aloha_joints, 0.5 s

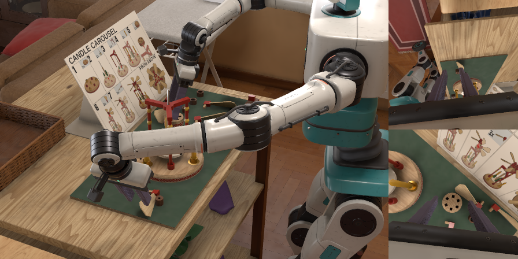R joints 85 28 -95 91 -105 72 -134, 546 -89 71, 24 9 -97, 34 -94 0, 84. L joints 92 56 -101 41 -54 98 65, 499 458 142, -9 -50 -86, 99 -17 0, 34. Torso joints 363. Base. Camera 119 1633 1109, 17 -83 -53, -98 -20 0
[1.607, 0.976, -1.769, 0.711, -0.950, 1.710, 1.137, 0.26, 1.486, 0.489, -1.662, 1.585, -1.833, 1.251, -2.339, 0.66, 0.363, 0.000, 0.000, 0.000]

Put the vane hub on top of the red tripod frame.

[1.607, 0.976, -1.769, 0.711, -0.951, 1.709, 1.138, 0.26, 1.453, 0.482, -1.680, 1.574, -1.863, 1.218, -2.340, 0.66, 0.363, 0.000, 0.000, 0.000]
